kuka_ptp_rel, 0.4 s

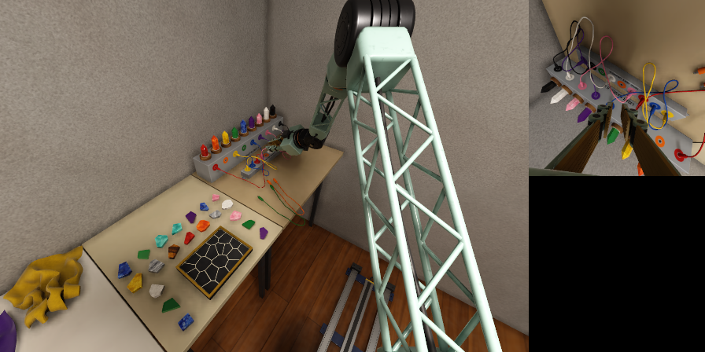R joints 3 53 97 118 37 -1, 1076 132 145, 67 51 -55, -74 49 -45, 22. Torso joints 155. Base. Head -2 40. Camera 65 207 774, 77 -3 -64, -4 -100 0

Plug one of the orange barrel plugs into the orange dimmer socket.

PTP_REL {A1 -3.44, A2 -3.51, A3 11.08, A4 24.98, A5 0.43, A6 8.85}
